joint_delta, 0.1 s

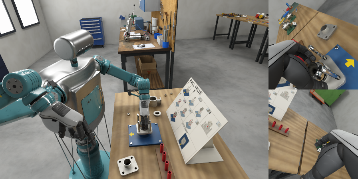R joints 45 108 -1 115 106 -81 23, 373 -427 359, 0 0 -100, 100 0 0, 72, tips 15 -12 123, 15 105 124, 6 43 74. L joints 66 17 -57 100 62 -78 -1, 476 -27 96, 0 0 -100, -37 93 0, 61, tips 15 -9 125, 21 -84 125, 4 -85 125. Torso joints 290. Base. Camera 675 -712 740, -29 81 -51, 95 31 -5

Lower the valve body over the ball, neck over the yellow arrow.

R500500500500500500500501t500500500i500500501m500500500 L528494514504520473513501t500500500i500500500m500500500 B500500500
